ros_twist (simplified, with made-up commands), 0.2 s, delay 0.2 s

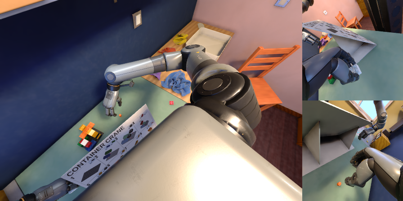R 444 -79 162, 0 1 -100, -42 91 1, 50, tips 16 13 124, 27 79 124, 6 80 125, -13 40 67. L 276 296 95, 3 0 -100, 7 100 1, 27, tips 17 -24 124, 25 -67 125, 6 -67 125, -13 -42 57. Base. Camera 100 -44 737, 38 -34 -86, -66 -75 0

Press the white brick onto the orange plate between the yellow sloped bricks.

right_twist: {linear: {x: 0.000, y: 0.000, z: 0.000}, angular: {x: 0.00, y: 0.00, z: 0.00}}
right_gripper: {position: 0.050}
right_thumb: {thumb_x: 0.000, thumb_y: 0.000, thumb_z: 0.000}
right_index: {index_x: 0.000, index_y: 0.000, index_z: 0.000}
right_middle: {middle_x: 0.000, middle_y: 0.000, middle_z: 0.000}
right_ring: {ring_x: 0.000, ring_y: 0.000, ring_z: 0.000}
left_twist: {linear: {x: 0.157, y: -0.136, z: 0.085}, angular: {x: -0.01, y: -0.07, z: 0.30}}
left_gripper: {position: 0.012}
left_thumb: {thumb_x: 0.000, thumb_y: 0.000, thumb_z: 0.000}
left_index: {index_x: 0.000, index_y: 0.000, index_z: 0.000}
left_middle: {middle_x: 0.000, middle_y: 0.000, middle_z: 0.000}
left_ring: {ring_x: 0.000, ring_y: 0.000, ring_z: 0.000}
cmd_vel: {linear: {x: 0.000, y: 0.000}, angular: {z: 0.00}}
